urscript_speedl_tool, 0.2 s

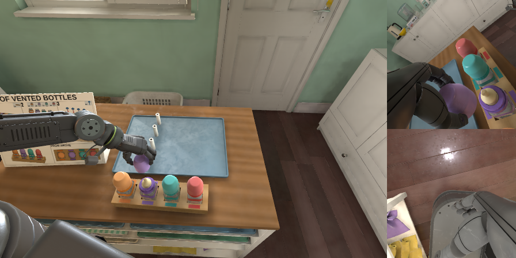R 274 964 -49, -46 56 69, 22 83 -52, 81, tips 13 -10 103, 18 89 104, 3 90 105, -11 90 102, -24 88 86. L -167 521 328, 0 100 2, -99 0 -14, 43, tips 12 -12 104, 20 -68 105, 5 -68 105, -8 -35 47, -19 -35 42. Base. Head 22 48. Camera 1468, 0 74 67, 100 0 0

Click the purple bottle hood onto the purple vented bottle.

speedl(in_tool([0.000, 0.000, 0.000, 0.00, 0.00, 0.00]), a=5) # right
rq_move(0) # right
set_thumb([0.000, 0.000, 0.000]) # right
set_index([0.000, 0.000, 0.000]) # right
set_middle([0.000, 0.000, 0.000]) # right
set_ring([0.000, 0.000, 0.000]) # right
set_little([0.000, 0.000, 0.000]) # right
speedl(in_tool([0.088, -0.019, 0.020, -0.02, 0.02, 0.41]), a=5) # left
rq_move(165) # left
set_thumb([0.000, 0.000, 0.000]) # left
set_index([0.000, 0.000, 0.000]) # left
set_middle([0.000, 0.000, 0.000]) # left
set_ring([0.000, -0.004, -0.005]) # left
set_little([0.000, 0.000, 0.000]) # left
set_base([0.000, 0.000, 0.00])
set_head([0.00, 0.00])
